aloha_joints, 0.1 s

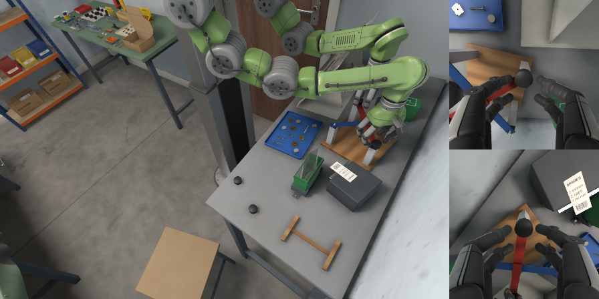R joints -27 22 29 49 136 124 -64, 553 37 138, 0 0 -100, -68 -74 0, 38, tips 18 -27 147, 18 27 146, -18 27 146, -18 -27 146. L joints -1 -13 43 82 122 145 37, 453 195 137, 0 0 -100, -8 100 0, 38, tips 18 27 147, 18 -27 146, -18 -26 147, -18 26 146. Torso joints 820. Base. Camera 601 -597 817, -51 36 -78, 74 65 -18
[-0.009, -0.235, 0.742, 1.435, 2.130, 2.534, 0.650, 0.30, 0.018, 0.027, 0.147, 0.018, -0.027, 0.146, -0.018, -0.026, 0.147, -0.018, 0.026, 0.146, -0.463, 0.390, 0.499, 0.858, 2.380, 2.167, -1.121, 0.30, 0.018, -0.027, 0.147, 0.018, 0.027, 0.146, -0.018, 0.027, 0.146, -0.018, -0.027, 0.146, 0.820, 0.000, 0.000, 0.000]

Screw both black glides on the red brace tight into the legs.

[0.017, -0.198, 0.652, 1.513, 2.087, 2.591, 1.103, 0.30, 0.018, 0.027, 0.147, 0.018, -0.027, 0.146, -0.018, -0.026, 0.146, -0.018, 0.026, 0.147, -0.452, 0.329, 0.587, 0.830, 2.384, 2.163, -1.654, 0.30, 0.018, -0.027, 0.147, 0.018, 0.027, 0.146, -0.018, 0.026, 0.147, -0.018, -0.026, 0.146, 0.820, 0.000, 0.000, 0.000]
